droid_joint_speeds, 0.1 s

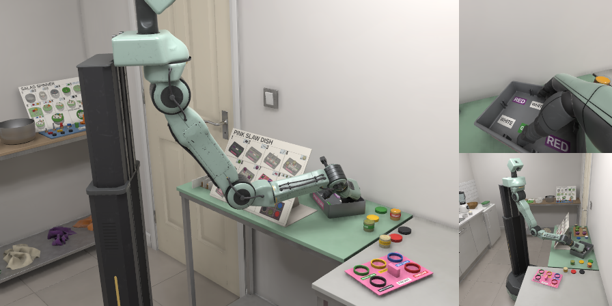R joints -14 25 74 39 -67 6, 659 324 38, -28 62 -74, 94 32 -9, 67, tips 23 0 151, 20 120 150, 8 52 90, -13 49 79. Torso joints 681. Base. Camera 312 -1555 891, -3 94 -33, 100 2 -4

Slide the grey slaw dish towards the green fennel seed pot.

[0.02, -0.07, 0.12, -0.06, 0.03, 0.14, 0.00, 0.000, 0.000, 0.000, 0.012, 0.003, 0.003, 0.000, 0.000, 0.000, 0.000, 0.000, 0.000, 0.000, 0.000, 0.000, 0.00]
